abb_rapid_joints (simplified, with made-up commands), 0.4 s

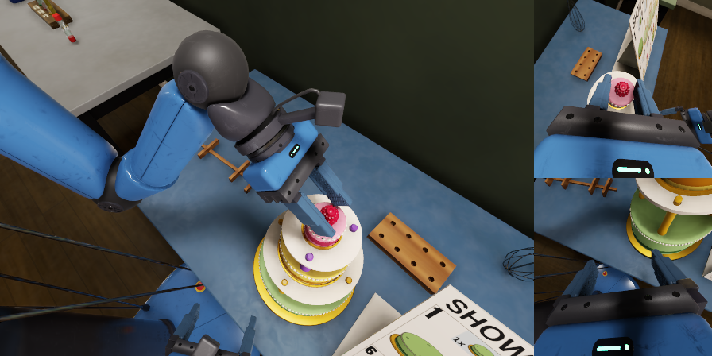R joints 2 -51 137 41 -63 113, 227 -90 154, 42 57 -71, 81 -59 0, 94. L joints -26 6 138 24 -99 161, 429 -52 353, 39 -63 -67, -85 -52 0, 41. Torso joints 768. Base. Camera 302 -142 669, 20 47 -86, 91 -42 -2
T_ROB_R: MoveAbsJ [1.6,-51.3,137.3,40.6,-63.3,113.3], v10, fine, tool0;
T_ROB_R: g_MoveTo 94.0;
T_ROB_L: MoveAbsJ [-25.7,5.6,137.8,24.0,-99.5,161.0], v10, fine, tool0;
T_ROB_L: g_MoveTo 40.8;
Set_torso [768.2];
Set_base [0.0,0.0,0.0];

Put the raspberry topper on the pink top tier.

T_ROB_R: MoveAbsJ [1.8,-51.3,137.2,40.7,-63.3,113.2], v10, fine, tool0;
T_ROB_L: MoveAbsJ [-25.6,7.3,138.4,24.2,-101.7,161.9], v20, fine, tool0;
